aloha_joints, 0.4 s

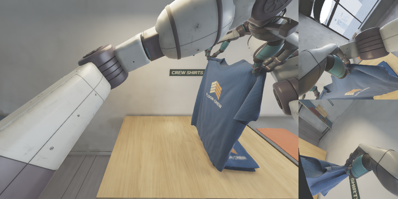R joints 104 36 -38 42 89 -92 -66, 867 -419 705, 38 11 -92, 33 91 24, 0, tips 21 53 151, 31 68 155, 6 67 152. L joints 113 -4 -68 87 77 -65 2, 520 -421 690, 42 -17 -89, 1 98 -19, 0, tips 22 -53 151, 30 -71 155, 5 -66 153. Torso joints 561. Base. Head 0 28. Camera 129 0 770, 88 0 -47, 0 -100 0
[1.977, -0.075, -1.179, 1.526, 1.347, -1.139, 0.028, 0.00, 0.022, -0.053, 0.151, 0.030, -0.071, 0.155, 0.005, -0.066, 0.153, 1.819, 0.635, -0.656, 0.726, 1.561, -1.605, -1.151, 0.00, 0.021, 0.053, 0.151, 0.031, 0.068, 0.155, 0.006, 0.067, 0.152, 0.561, 0.000, 0.000, 0.000, 0.000, 0.490]

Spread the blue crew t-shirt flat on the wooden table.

[2.037, -0.018, -1.280, 1.573, 1.403, -1.038, 0.068, 0.00, 0.024, -0.071, 0.144, 0.029, -0.053, 0.147, 0.006, -0.062, 0.151, 1.776, 0.652, -0.654, 0.802, 1.561, -1.581, -1.113, 0.00, 0.024, 0.071, 0.143, 0.029, 0.051, 0.147, 0.007, 0.064, 0.151, 0.561, 0.000, 0.000, 0.000, 0.000, 0.489]
